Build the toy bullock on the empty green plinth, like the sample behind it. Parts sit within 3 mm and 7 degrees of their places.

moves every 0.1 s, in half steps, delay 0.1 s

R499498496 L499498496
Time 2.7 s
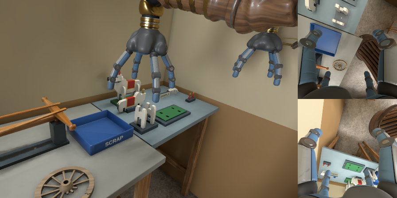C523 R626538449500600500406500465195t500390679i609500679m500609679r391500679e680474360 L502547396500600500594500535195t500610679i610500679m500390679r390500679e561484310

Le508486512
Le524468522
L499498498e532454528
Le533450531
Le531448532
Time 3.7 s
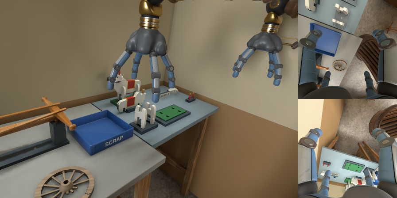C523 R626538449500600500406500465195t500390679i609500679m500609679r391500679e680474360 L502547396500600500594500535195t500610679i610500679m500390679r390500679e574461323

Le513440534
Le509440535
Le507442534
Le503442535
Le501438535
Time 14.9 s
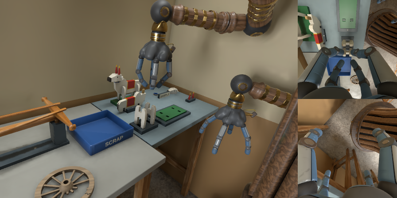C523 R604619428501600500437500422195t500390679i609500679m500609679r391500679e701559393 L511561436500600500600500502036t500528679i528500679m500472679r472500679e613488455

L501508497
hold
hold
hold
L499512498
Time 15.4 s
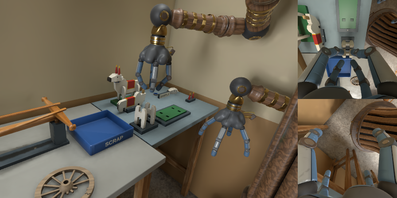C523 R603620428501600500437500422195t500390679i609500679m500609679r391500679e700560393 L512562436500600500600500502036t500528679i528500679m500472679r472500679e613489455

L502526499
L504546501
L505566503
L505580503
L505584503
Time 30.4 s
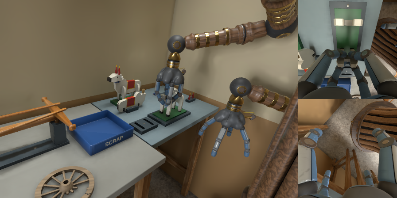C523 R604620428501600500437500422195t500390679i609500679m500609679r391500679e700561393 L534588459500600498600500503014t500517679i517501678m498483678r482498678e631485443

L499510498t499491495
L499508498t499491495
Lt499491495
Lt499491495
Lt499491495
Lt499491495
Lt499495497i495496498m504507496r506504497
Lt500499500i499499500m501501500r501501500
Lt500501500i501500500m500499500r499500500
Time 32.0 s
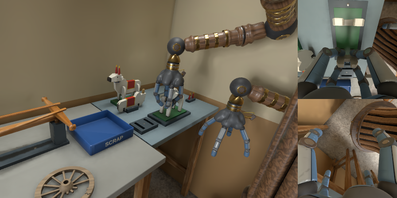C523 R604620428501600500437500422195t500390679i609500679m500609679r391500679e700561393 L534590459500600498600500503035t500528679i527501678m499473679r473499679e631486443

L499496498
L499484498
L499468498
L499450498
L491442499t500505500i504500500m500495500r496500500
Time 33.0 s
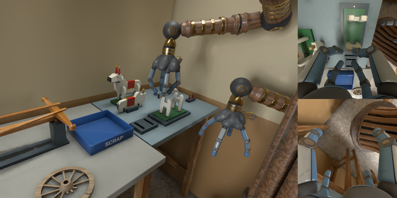C523 R604620428500600500437500422195t500390679i609500679m500609679r391500679e701561393 L522572463500600499600501503044t500532679i532500679m500468679r468500679e619479454

L397502531e402518554
L398510530e401522546
L406520528e407524536
L423532522503502501500
L444544516
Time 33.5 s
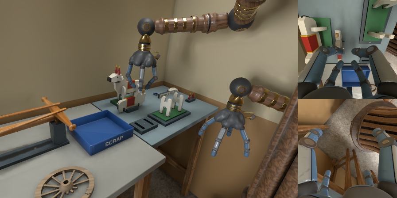C523 R603620428501600500437501422195t500390679i609500679m500609679r391500679e701560393 L493577472501600499600499502045t500532679i532500679m500468679r468500679e594484466

L473554507
L492558502503500501500
L502558499e492526494
L503550497e494524494
L501532497
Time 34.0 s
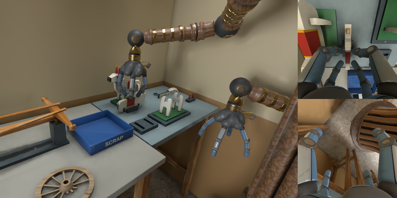C523 R603620428501600500437501422195t500390679i609500679m500609679r391500679e701561393 L488591473501600499600499501045t500532679i532500679m500468679r468500679e588493465

L504518499
L504506499
L501500497
hold
hold
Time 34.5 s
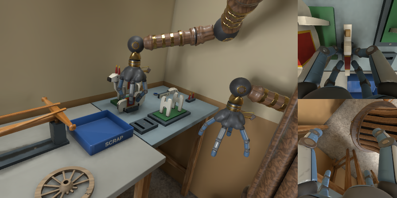C523 R603620428501600500437501422195t500390679i609500679m500609679r391500679e700561393 L489595473500600500600500501045t500532679i532500679m500468679r468500679e588494465

hold
Lt500497500i497500500m500502500r502500500
Lt500495500i495500500m500504500r505500500
Lt500495500i495500500m500504500
Lt500495500i495500500m500505500r505500500
Lt500495500i495500500m500505500r505500500
Lt500495500i495500500m500505500r505500500
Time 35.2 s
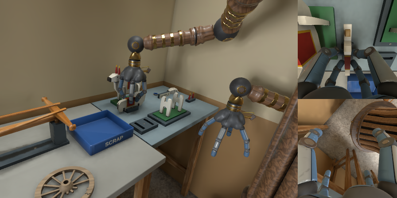C523 R603620428501600500437500422195t500390679i609500679m500609679r391500679e700561393 L489595473500600500600500501032t500525679i526500679m500473679r474500679e588494465

Lt500499500i494500500m500505500r505500500
Lt500498499i498500499m500501499r501500499
L502498499t500493497i491501496m500508496r508500496
Lt500487494i484501491m500515492r515499492
Lt500485492i479501488m499520489r520499489
Li480503488
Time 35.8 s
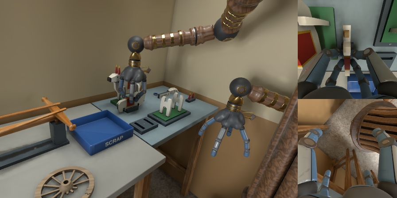C523 R603620428501600500437501422195t500390679i609500679m500609679r391500679e700561393 L489595473500600500600500501024t500521678i522498679m502478678r480502677e588494465

L499496498i482505489m495517491r514496492
L499488498i483507490r512494493
L501476497i483508490
L501456497
L506440498i483509490m494516491r512493493
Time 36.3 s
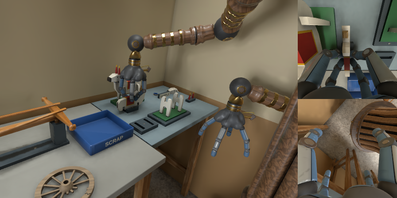C523 R603620428501600500437501422195t500390679i609500679m500609679r391500679e700561393 L489591473500600500600500501021t500521678i521496677m503479677r482503676e589492465

L522432495e525460505
L542430495i483511490m493515491r512492493e542456499
L563436493r512491494e561458489
L577442492e576460480
L588448493t501488493i483512490m492515492r512490494e583460471
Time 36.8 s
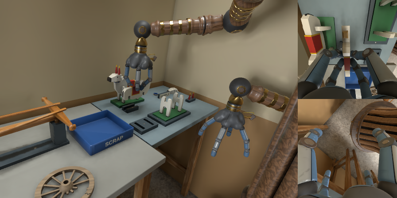C523 R603620428501600500437501422195t500390679i609500679m500609679r391500679e700561393 L501573472500600500600500501022t500521678i520496677m503479677r481503676e603481463

L592456492e585468462
L594464491t501488493i483514490r512489493e585470456
L596470490e585464452
L593474489
L591480490t501487493m491515491r512488493
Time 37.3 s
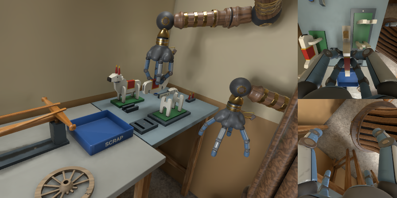C523 R604620428501600500437500422195t500390679i609500679m500609679r391500679e700561393 L524564470500600500600500501022t500521678i520497677m503479677r481503676e627472450

L581488491
L567496493
L547506495
L530514497e517496482
L514516498t501487493m490515492r512487493
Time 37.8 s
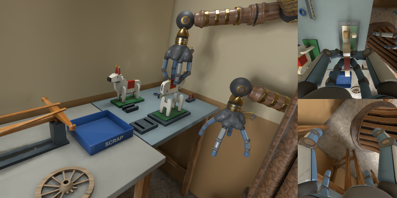C523 R604620428501600500437500422195t500390679i609500679m500609679r391500679e700561393 L543564469500600500600500501022t500521678i520497677m503479677r481503676e640469438

L504514499
Lt501487493m489515491
Lt501487493m489516491
L499498496t501487493
Lt501487493
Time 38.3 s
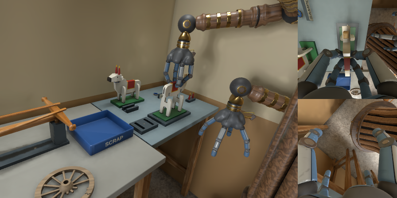C523 R604620428501600500437500422195t500390679i609500679m500609679r391500679e700560393 L544566469500600500600500501022t500521678i520497677m502479677r481503676e640470438

Lt501487493m488516491
L502500499500502500500t502487493
L504502499501504502500t502487493
L502504499501504502500t502487493
L499506498t502487493
L499510498t502487493m488516491
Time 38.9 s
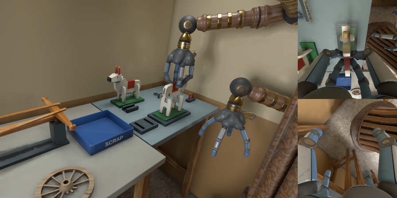C523 R604620428501600500437500422195t500390679i609500679m500609679r391500679e700560393 L544567469499600500600501499022t500521678i520497677m502479677r481503676e641471437

L499510498t502487493m487516491
L499510498t502487493
L499508496t502487493
L499508496t502487493
L499510498t502487492
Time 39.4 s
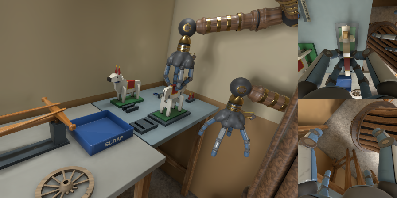C523 R604620428501600500437500422195t500390679i609500679m500609679r391500679e700560393 L544570469499600500600501499022t500521678i520497677m502479677r481503677e640473437

L499510498t502487492
L499510498t502487492
L499510498t502487493
L499508498t502487493
L499508498t502487493
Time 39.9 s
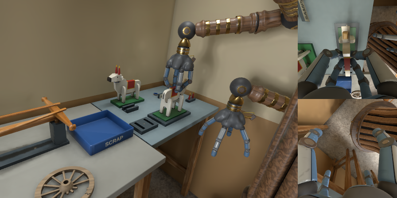C523 R604620428501600500437500422195t500390679i609500679m500609679r391500679e700560393 L544573469499600500600501499022t500521678i520497677m502479677r481503677e640475437

L499510498t502487493
L499510498t502487493
L497510499t502487493
L497510499t502487492
L499508496t502487492
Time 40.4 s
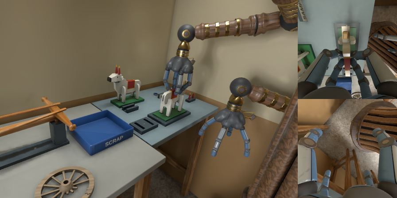C523 R604620428501600500437500422195t500390679i609500679m500609679r391500679e700560393 L544577469499600500600501499022t500521678i520497677m502479677r481503677e639477437

L499508496t502487492
L499510498t502487493
L499510498t502487493
L499508498t502487493
Lt502487492
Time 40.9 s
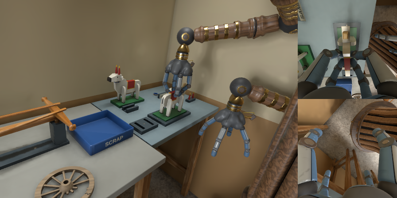C523 R604620428501600500437500422195t500390679i609500679m500609679r391500679e700560393 L544579469499600500600501499022t500521678i520497677m502479677r481503676e639479437

L499498498t502487493
Lt502487493
Lt502487493
Lt502487493
Lt502486492
Lt502486492
Lt502488494i485511492m491514492r511490494
Lt501495498i494504497m496506497r505496498
Lt500501500i501500500m500499500r499500500
L499500498t500501500
Lt500502500i502501500m499498500r498499500
Lt500502500i502501500m499498500r497499500
Lt500505499i505502500m498495500r495499500
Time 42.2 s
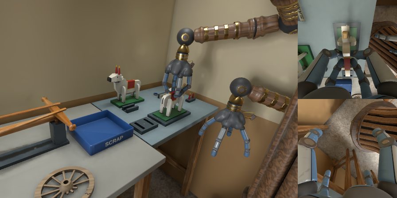C523 R604620428501600500437500422195t500390679i609500679m500609679r391500679e700560393 L544579469499600500600501499028t500524678i523496678m503476677r478503677e639479437

Lt500508500i509503501m498491501r490497501
Li508503501m498492501r491497502
Lt500504501m499496501r494498502
L499498498i502502501m499499501
L499490498
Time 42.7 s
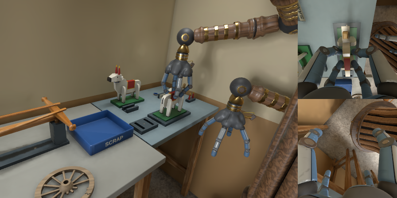C523 R604620428501600500437500422195t500390679i609500679m500609679r391500679e700560393 L544579469499600500600501499043t500531679i532499679m500468679r469501679e639479437

L499478498i500501500
L498458501
L497440503t500501500m500499500r499499500
L494440514i501500500
L489450533
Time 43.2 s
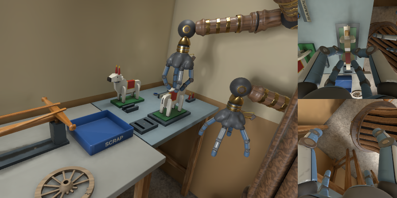C523 R604620428501600500437500422195t500390679i609500679m500609679r391500679e700560393 L544568471499600500600501499044t500532679i532500679m500468679r468500679e640473437

L479470559
L474490582e458492545
L472510595e449498550
L472522597502498499500
L474532595502498499500
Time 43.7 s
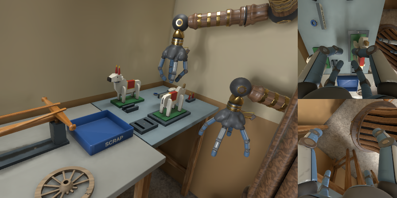C523 R604620428501600500437500422195t500390679i609500679m500609679r391500679e701560393 L538566493499600499600501500045t500532679i532500679m500468679r468500679e629471449

L475538594
L477542591e439528538
L477546591e434526538
L478550589e430530537
L480552588504498499500e425534535
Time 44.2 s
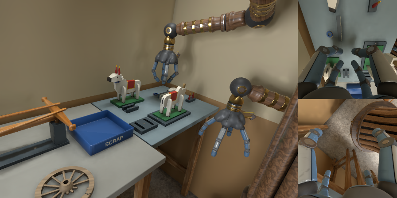C523 R604620428501600500437500422195t500390679i609500679m500609679r391500679e701560393 L531578519500600498600500500045t500532679i532500679m500468679r468500679e611478459

L481556586e422534531
L483558583
L485560576
L488558569
L490552556
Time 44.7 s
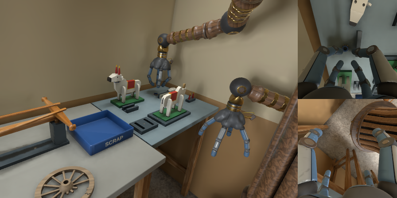C523 R603620428501600500437500422195t500390679i609500679m500609679r391500679e701560393 L526596543500600498600500501045t500532679i532500679m500468679r468500679e589488466

L494546540
L498534521
L501522508
L503510501
hold
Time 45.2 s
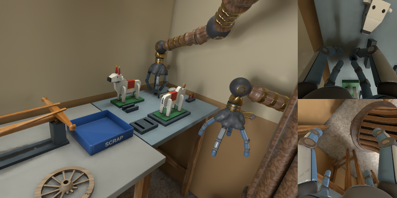C523 R603620428501600500437501422195t500390679i609500679m500609679r391500679e701560393 L525603548500600500600500501045t500532679i532500679m500468679r468500679e580494467

hold
hold
L501504497
L501510497e482502504
L501512497
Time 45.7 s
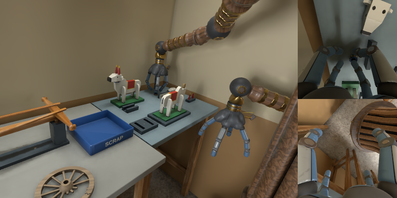C523 R603620428501600500437500422195t500390679i609500679m500609679r391500679e701560393 L526604548500600500600500501045t500532679i532500679m500468679r468500679e579494467

L499508498502498499500
L497506499
L497500503
L494498508
L493498511
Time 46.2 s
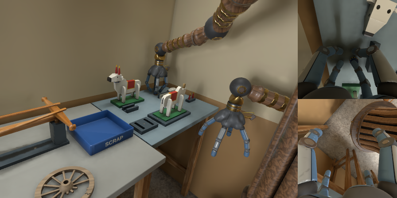C523 R603620428501600500437500422195t500390679i609500679m500609679r391500679e701560393 L525606549500600501600500502045t500532679i532500679m500468679r468500679e576494467

L494498508
L496496506
L498490501
L501484496
L503482489
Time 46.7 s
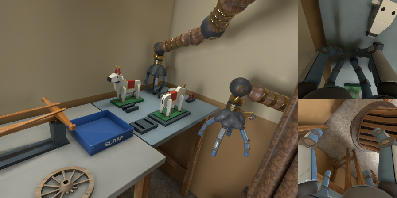C523 R603620428501600500437501422195t500390679i609500679m500609679r391500679e701560393 L523604551500600501600500502045t500532679i532500679m500468679r468500679e575494468

L502484479
L500488468
L503494463
L501496470
L500498481
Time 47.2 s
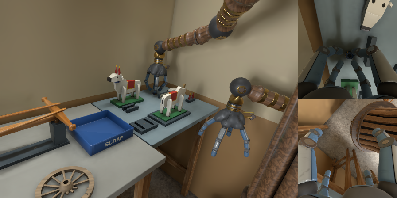C523 R604620428501600500437500422195t500390679i609500679m500609679r391500679e701560393 L524602544500600501600500502045t500532679i532500679m500468679r468500679e583493466

hold
hold
L501498497
hold
hold
hold
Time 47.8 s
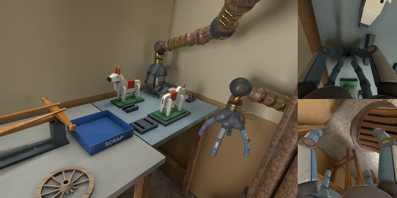C523 R603620428501600500437500422195t500390679i609500679m500609679r391500679e701560393 L524602543500600501600500502045t500532679i532500679m500468679r468500679e584493466

hold
L501496497
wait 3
L501504497
L501510496e487502504
L501518496498500501500
L501520497
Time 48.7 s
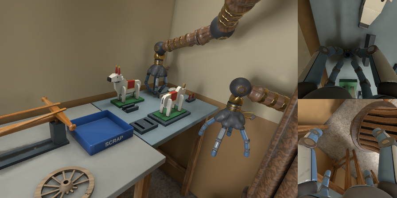C523 R603620428501600500437500422195t500390679i609500679m500609679r391500679e701560393 L524605543500600500600500502045t500532679i532500679m500468679r468500679e583493466

L501518497
L499510498t500498500i497500500m500503500r502500500
Lt500495500i495500500m500505500r505500500
L501502496
Lt500495500i495500500m500505500r505500500
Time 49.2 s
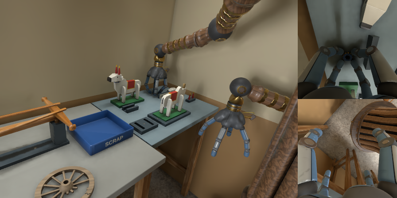C523 R603620428501600500437501422195t500390679i609500679m500609679r391500679e701560393 L524607543500600500600500502036t500528679i528500679m500472679r472500679e582495466

Lt500496500i495500500m500505500r505500500
Lt500496500i495500500m500505500r505500500
Lt500495500i495500500m500505500r505500500
Lt500498499i497500498m500503498r503500498
Lt500497498i495500497m500506497r505500497
hold
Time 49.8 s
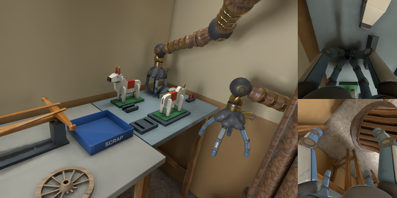C523 R603620428501600500437500422195t500390679i609500679m500609679r391500679e700560393 L524607543500600500600500502030t500525679i525500679m500475679r475500679e582495466

hold
Lm500505498
L501500496
L501492496
L502480493500502500500
L507462483500510500500
L516446472500520500500
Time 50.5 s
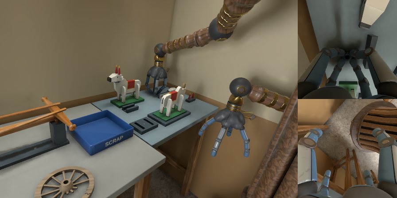C523 R603620428501600500437500422195t500390679i609500679m500609679r391500679e701560393 L524605542500600500600500500030t500525679i525500679m500475679r475500679e586493466

L526434456500534500500e565464492
L534430441500544500500
L541428430500550500500
L545428425498556501500
L546430422498560501500e583472463
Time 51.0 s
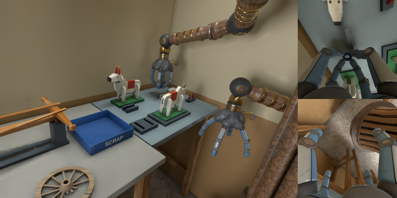C523 R604620428501600500437500422195t500390679i609500679m500609679r391500679e700560393 L532587528500600502593500463030t500525679i525500679m500475679r475500679e609484459

L546432420496560501500e576474461
L547434418496562501500e574478455
L548438415498562501500e572482450
L548442415497562499500e569486446
L547446418496562499500e561490447
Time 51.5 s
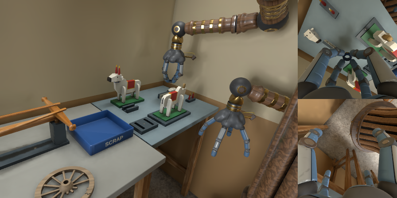C523 R604620428501600500437500422195t500390679i609500679m500609679r391500679e700560393 L547568504500600502553502415030t500525679i525500679m500475679r475500679e631478445

L543454423496558501500e551492450
L537464431498552501500
L532476442497544499500
L527486452496536499500
L518500465498526501500
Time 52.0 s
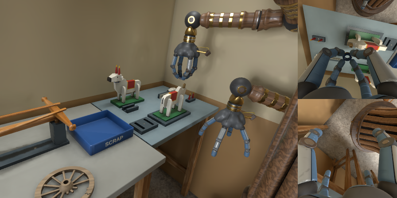C523 R604620428501600500437500422195t500390679i609500679m500609679r391500679e700560393 L556559488500600501512501401030t500525679i525500679m500475679r475500679e644477431

L511512475498516501500
L504516486497508499500
L501514496
L499508498
hold
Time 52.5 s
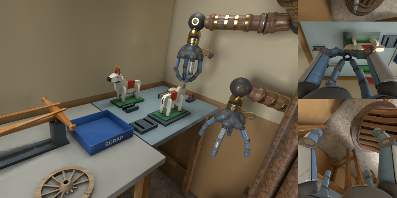C523 R604620428501600500437500422195t500390679i609500679m500609679r391500679e700560393 L558562484500600500501500400030t500525679i525500679m500475679r475500679e645480428

hold
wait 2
L497500499
L496500499
hold
hold
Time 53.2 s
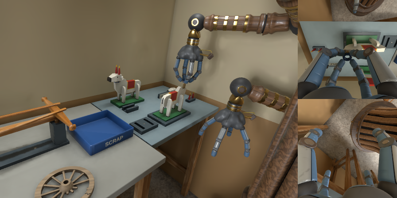C523 R604620428501600500437500422195t500390679i609500679m500609679r391500679e700560393 L558562484500600500502500400030t500525679i525500679m500475679r475500679e645480429

L499500498
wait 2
L499500498501500502500
L499504498e502496499
L499506496
L499508496
